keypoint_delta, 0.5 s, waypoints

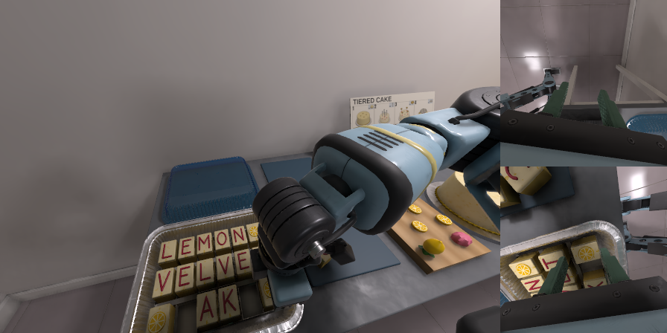R 46 372 115, 0 100 1, 18 1 -98, 55. L -415 296 59, 0 100 1, 1 -1 100, 50. Base. Head -10 38. Camera 454, 0 62 78, 100 0 0

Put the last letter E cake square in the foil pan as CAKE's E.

R520484529552499498449499503 L500500500 B500500500
